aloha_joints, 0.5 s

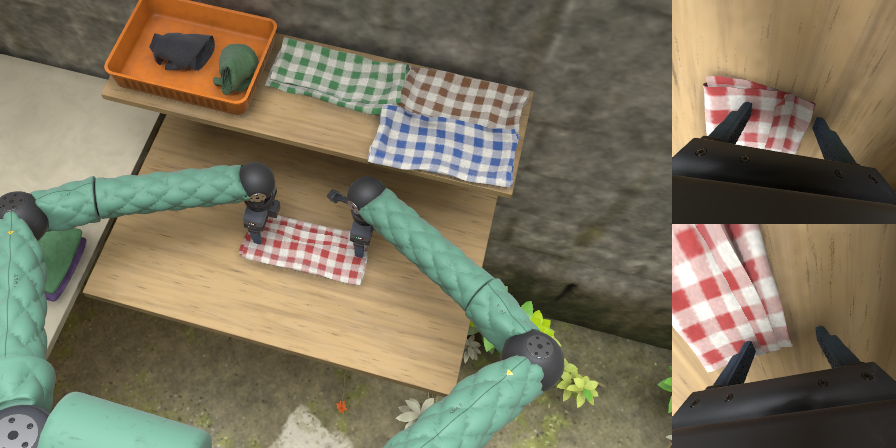R joints 77 39 -90 96 77 -82 -32, 818 -155 21, 4 0 -100, 100 1 4, 86. L joints 74 35 -87 99 74 -85 155, 785 93 17, 3 0 -100, 100 1 3, 86. Torso joints 653. Base. Camera -19 -317 1705, 45 12 -89, 28 -96 1
[1.290, 0.615, -1.514, 1.729, 1.288, -1.481, 2.699, 0.78, 1.342, 0.678, -1.563, 1.672, 1.338, -1.431, -0.565, 0.78, 0.653, 0.000, 0.000, 0.000]

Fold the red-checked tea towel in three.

[1.290, 0.616, -1.515, 1.730, 1.285, -1.479, 2.700, 0.78, 1.344, 0.659, -1.556, 1.628, 1.343, -1.432, -0.592, 0.78, 0.653, 0.000, 0.000, 0.000]
